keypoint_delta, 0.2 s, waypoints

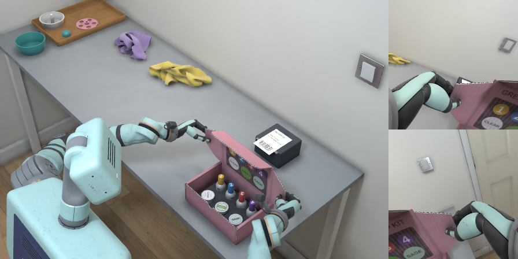R 251 1145 997, -14 42 90, 99 0 15, 0, tips 12 35 104, 18 44 105, 3 47 105. L 44 1147 1246, 85 42 -31, -34 0 -94, 0, tips 12 -33 104, 17 -43 104, 3 -46 105. Base. Camera 2070, 0 67 75, 100 0 0

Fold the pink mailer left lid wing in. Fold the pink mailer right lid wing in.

R467500499530501505531501499t502513495i499492497m501494498 L492501467510499526506499536t502489496i500506497m500507497 B500500500
